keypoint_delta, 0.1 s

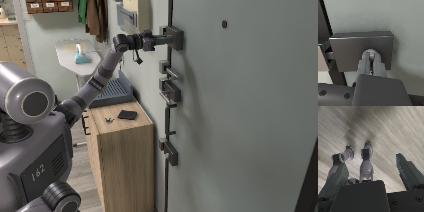R -197 655 438, 0 100 0, -25 0 -97, 94. L 39 331 1267, 93 1 36, 35 23 -91, 9. Camera 1752, 0 46 89, 100 -1 0

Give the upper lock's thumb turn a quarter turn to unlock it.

R500500500 L501502502496504509505492486
